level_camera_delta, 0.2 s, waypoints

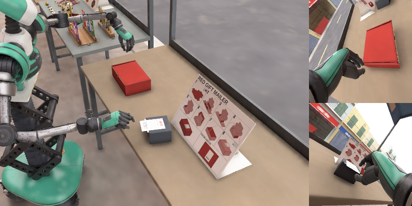R -120 1012 1155, 79 60 14, 59 -80 12, 17, tips 15 25 124, 16 71 125, 6 43 74, -10 40 66, -22 39 59. L -182 959 1803, 2 100 1, -82 1 57, 8, tips 15 -35 124, 21 -59 126, 4 -58 125, -12 -59 122, -28 -61 109. Base. Camera 1111, 0 61 79, 100 0 0

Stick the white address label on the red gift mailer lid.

R525516506502500491494t500506499i500494499m500500497r500501498l501500498 L500500500500500500499t501501501i500500500m500500501r500500500l500500500 B500500500
